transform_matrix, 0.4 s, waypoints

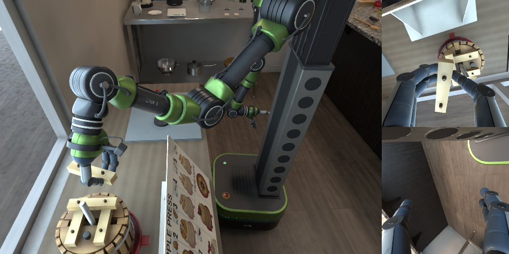R -73 -235 588, -75 -13 -64, 65 -7 -75, 126, tips 0 -75 146, 12 74 147, -12 74 147. L 555 649 1117, -1 -3 -100, 24 97 -4, 20, tips 0 18 145, 12 -19 147, -12 -19 147. Base. Camera 310 998 1604, 6 -74 -67, -100 -7 0
right matrix: -0.057 0.654 -0.754 -0.073 0.989 -0.069 -0.134 -0.235 -0.140 -0.753 -0.643 0.588; gripper: 0.126; thumb: 0.000 -0.075 0.146; index: 0.012 0.074 0.147; middle: -0.012 0.074 0.147
left matrix: -0.971 0.241 -0.010 0.555 0.241 0.970 -0.034 0.649 0.002 -0.036 -0.999 1.117; gripper: 0.020; thumb: 0.000 0.018 0.145; index: 0.012 -0.019 0.147; middle: -0.012 -0.019 0.147
base: 0.000 0.000 0.000

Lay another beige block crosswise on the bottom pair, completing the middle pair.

right matrix: -0.057 0.654 -0.754 -0.073 0.989 -0.068 -0.134 -0.235 -0.139 -0.753 -0.643 0.588
left matrix: -1.000 -0.005 0.002 0.554 -0.006 0.999 -0.032 0.737 -0.001 -0.032 -0.999 1.093; gripper: 0.005; thumb: 0.000 -0.003 0.136; index: 0.012 0.001 0.139; middle: -0.012 0.001 0.139
